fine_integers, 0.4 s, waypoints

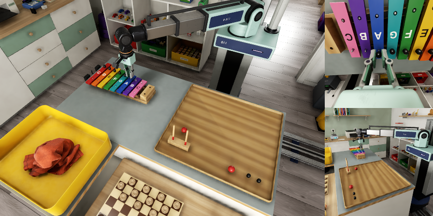R 631 -461 81, 0 0 -100, -4 -100 0, 14. Camera 1326 92 812, -58 -29 -76, -45 89 0
63060,-46116,8141,31399,-556,-18,1380

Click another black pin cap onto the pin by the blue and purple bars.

63056,-46113,6393,31418,-472,67,43
